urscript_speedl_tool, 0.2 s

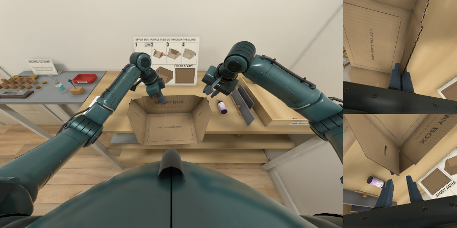R 167 318 408, -7 89 44, -85 -29 45, 30. L -43 385 429, 34 94 3, -4 -2 100, 1. Base. Head 0 49. Camera 1266, 0 75 66, 100 0 0

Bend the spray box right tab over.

speedl(in_tool([-0.055, -0.016, 0.036, 0.26, 0.52, 1.02]), a=5) # right
rq_move(186) # right
speedl(in_tool([0.000, 0.002, 0.002, 0.00, 0.00, 0.00]), a=5) # left
rq_move(255) # left
set_base([0.000, 0.000, 0.00])
set_head([0.00, 0.00])
